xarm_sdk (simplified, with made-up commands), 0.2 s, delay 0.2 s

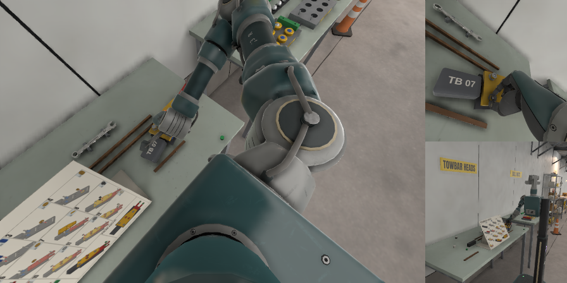R 401 -123 66, 0 0 -100, 100 -9 0, 6, tips 16 32 125, 16 63 126, 7 43 74, -10 41 66, -21 39 59. Base. Head -49 69. Camera 89 -46 637, 23 -27 -93, -76 -65 0
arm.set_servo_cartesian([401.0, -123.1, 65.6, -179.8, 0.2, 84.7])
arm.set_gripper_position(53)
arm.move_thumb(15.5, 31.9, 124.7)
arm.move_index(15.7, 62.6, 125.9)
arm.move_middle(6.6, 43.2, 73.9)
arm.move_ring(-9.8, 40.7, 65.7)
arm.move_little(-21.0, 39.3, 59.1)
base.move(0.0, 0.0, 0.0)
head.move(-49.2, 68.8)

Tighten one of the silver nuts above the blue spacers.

arm.set_servo_cartesian([400.8, -122.7, 65.1, -179.8, 0.1, 84.7])
arm.set_gripper_position(0)
arm.move_thumb(16.5, 50.0, 118.5)
arm.move_index(17.5, 46.5, 119.9)
arm.move_middle(6.7, 43.3, 69.6)
arm.move_ring(-9.8, 40.7, 61.4)
arm.move_little(-20.1, 39.3, 55.8)
base.move(0.1, 0.0, 0.0)
